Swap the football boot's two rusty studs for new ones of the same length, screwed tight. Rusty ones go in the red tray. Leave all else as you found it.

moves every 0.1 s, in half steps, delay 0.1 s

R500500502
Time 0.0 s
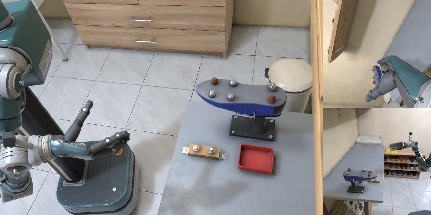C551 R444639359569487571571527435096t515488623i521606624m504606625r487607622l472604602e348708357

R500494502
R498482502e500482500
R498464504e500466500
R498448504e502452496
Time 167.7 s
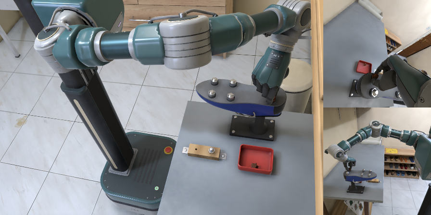C551 R549671390500600499452500412005t515532624i516560625m506544563r490542556l478541551e494598373

R499498498500384500500
R499498498500382500500
R499498498500382500500
R499500498500384500500
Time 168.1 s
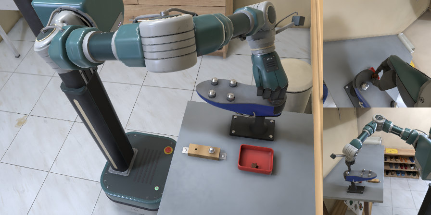C551 R549671390500600499531499405005t515532624i516560625m506544563r490542556l478541551e486589362

R500500500500384500500e437494421
R500500500500384500500
R498500501500386500500
R500498500500404500500t500515495i502488496m500501499r500501499l500501500e448528437
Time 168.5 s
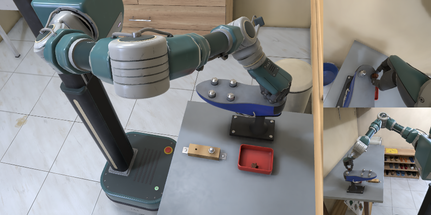C551 R549671390500600499590500456005t516533624i516560625m506544563r490542556l478541551e474587347

R500498500502428499500
R500500500502460499500
hold
hold
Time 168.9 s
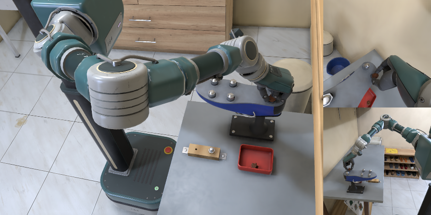C551 R549671390500600499600500507004t516534624i515561625m506545562r490543556l478542551e466591338

hold
Rt500507498i501493498
Rt500501500i500500501
R500498500500502500500t500499500i500501500
R500498500500506500500t500499500i500502500
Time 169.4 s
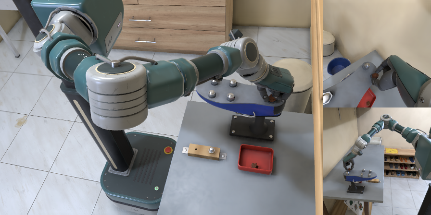C551 R549671390500600499600500508006t516532624i515562626m506545562r490543556l478542551e466591338

R499498503502526499500t500498499i500502499
R497498504502550499500t500498500i500503500
R498500505500580500500t499495500i500504500m500499504r500499504l501498502
R498500505500602500500l500499503
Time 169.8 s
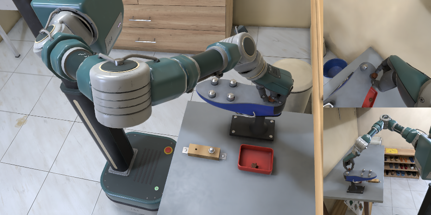C551 R549671389500600500599500485010t516530624i515565625m506545562r490543556l478542551e467591339

R498498505499616498500m500499506r500498507l501498506
R497498504499618498500m500500505l500499503
R497498504498618501500r500500504l500500502e566508585
R496500502498620501500m500500502r500500502l501499503
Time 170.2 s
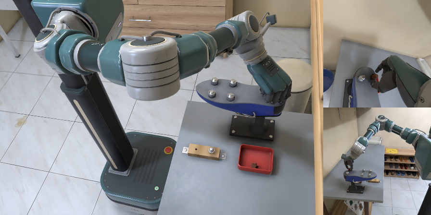C551 R549671389501600500560500420015t516526624i516568625m506544569r490541563l478540556e479591351

R497498504498620501500m500500502r500500502
R496500505500618500500m500500502
R496500505500618500500m500500502r500500502l500500502
R497500504500618500500m500500502r500499501l500500501
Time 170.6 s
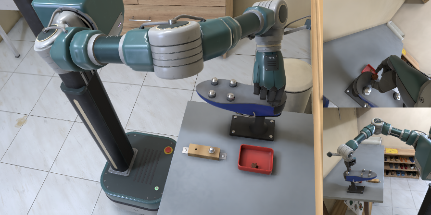C551 R549671390501600500483500402015t516526624i516568625m507544571r490541565l479539559e490595365

R498498505500618500500m500500502
R498500505500618500500m500500502
R497500504500618500500e515538537
R498500501502618499500
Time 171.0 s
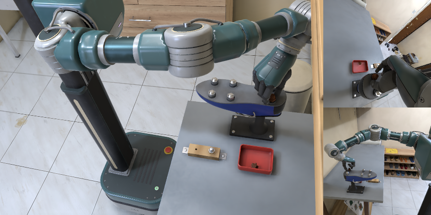C551 R549671390500600499416500446015t516526624i516568625m507543573r490540566l479539560e496605375

R498498501501616497500e505524504
R496500502499616498500
R498498501499616498500
R498500501502618499500
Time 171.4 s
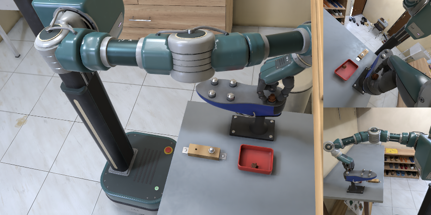C551 R549671390500600499403501523015t516526624i516568625m507543574r490540566l479539560e497610375

R498500501501618497500
R498498501501618497500e444484396
R496496502501618497500
R497498504501618497500
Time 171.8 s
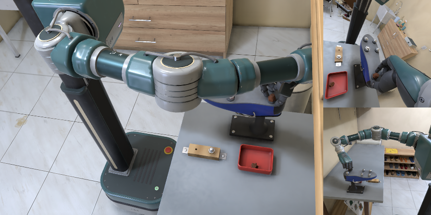C551 R550671390500600499450501587015t516526624i516568625m507543574r490540566l479539560e489609358

R497498504501618497500
R497498504501614497500
R497498504503596496500
R497498504502572495500
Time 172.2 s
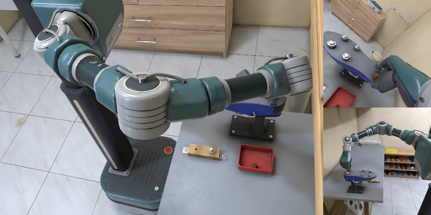C551 R550671390499600499527501596015t516526624i516568625m507543574r490540566l479539560e474603341

R497498504500540496500
R497498504499516498500
hold
hold
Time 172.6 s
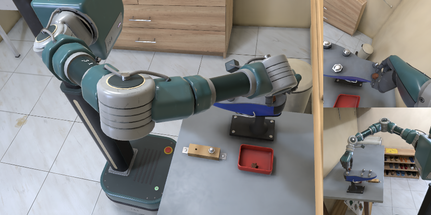C551 R550671390500600500550500586015t516526624i516568625m507543574r490540566l479539560e468598337

hold
hold
R497500504500502500500t499503500i499498500
R497500504500504500500t499505500i499496500
Ri500496500
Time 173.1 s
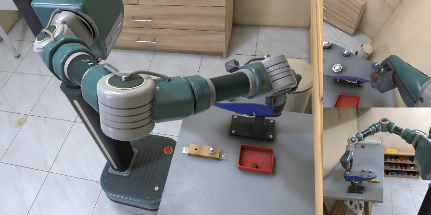C551 R550671390500600500551500586013t515527624i515567625m507543574r490540566l479539560e468597337

R499498503t500505500i500495500
Rt500504500i500495500
R499500503500496500500t500504500i500495500
R497500504500476500500t500502499i500497499
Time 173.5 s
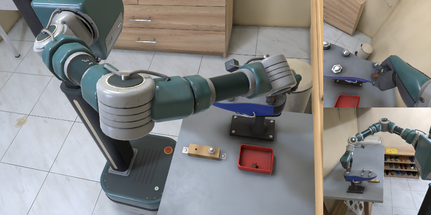C551 R550671390500600500552500586006t515532625i515563626m507543574r490540566l479539560e468597337

R497500504498450501500t501507498i501493498m500500499r500500499l500500499
R499500503498420501500t501512496i502487496m500500497r500500497l501500497
R499500503498396501500t501514496i502485495
R497500504500384500500i503485495m500500497r500500497
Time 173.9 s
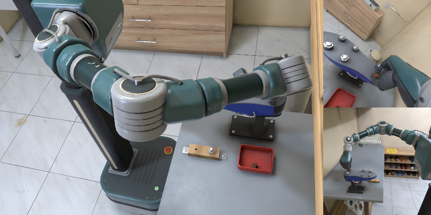C551 R550671390500600499514501599004t516533624i515562626m507544572r490540564l479539558e473603340

R497500504500380500500m500500497r500500497l501500497
R497498504499380503500m500500497
R496500502496380502500i502485495m500500497r500500497
R495500503496382502500m500500497r500500497l500500498
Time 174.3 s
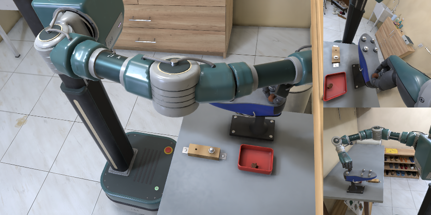C551 R550671390501600500438500578004t515533624i516561626m507544569r491540561l480539555e488610356

R495498503496382502500
R496498502496380502500t501514495m500500497r500501498l500501498e529488587
R496498502496380502500
R496498500497380499500
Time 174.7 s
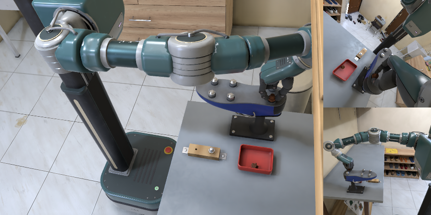C551 R550671390500600501400500508004t515533624i516561625m507544565r491540558l479539553e497610374

R496498500497382499500i502486495m500501498r499501499l500501499
R497498499497380499500
R497498499498380501500
R497498499498382501500i502487496r500501499l500501499
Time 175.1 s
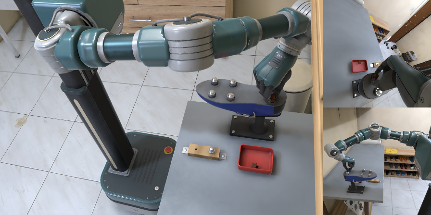C551 R549671390501600500426500432005t516532624i516560625m507545563r490541557l479541552e496603376

R497498499498382501500e473448462
R497498499498382501500
R498498501498382501500r500502499
R500500500500382500500
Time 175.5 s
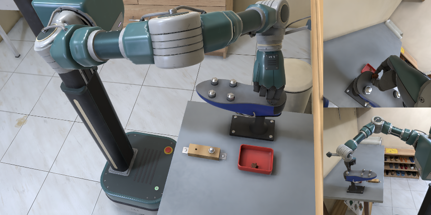C551 R549671390500600499499499400005t516532624i516560625m507545563r490542556l479541551e491592368

R500500500500382500500
R500498500500382500500
R500500500500382500500e436492419
R500500500501382502500
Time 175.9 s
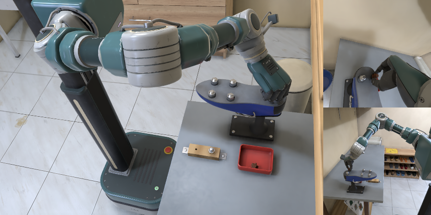C551 R549671390500600499572499431005t516532624i516560625m507545563r490543556l479542551e481587354

R498500501501386502500
R498500501502404499500e448532437
R498500501502428499500
R500500500502460499500
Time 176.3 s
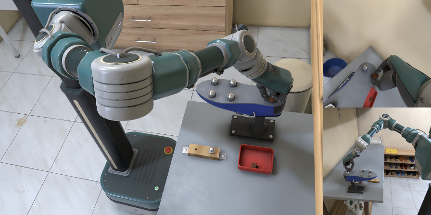C551 R549671390500600499600500496005t516533624i515561626m507545563r490543556l479542551e469589341

hold
hold
hold
Rt499514496i503486495
Rt499510497i502489496
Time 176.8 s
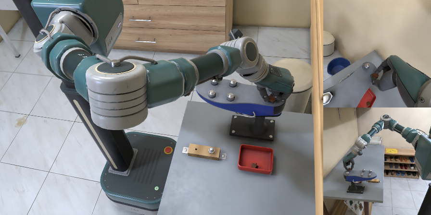C551 R549671390500600499600500508005t516533624i515561626m507545563r490543556l479542551e466591338

Rt500504499i501496499
Rt500500499i499501500
Rt500499500i499502500
R499498503500506500500t500499500i499502500
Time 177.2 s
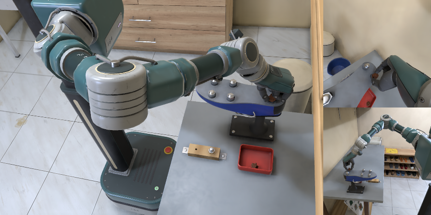C551 R550671390500600499600500508007t516531624i516562626m507545563r490543556l479542551e466591338

R497498504500524500500t500498500i500502500
R498498505500548500500t500495500i500506500m500500502r500499501l500499501
R497498504500580500500t499495500i500505500r500499502l501497503
R497498504499604498500t499497500m500499507r500498506l500498505
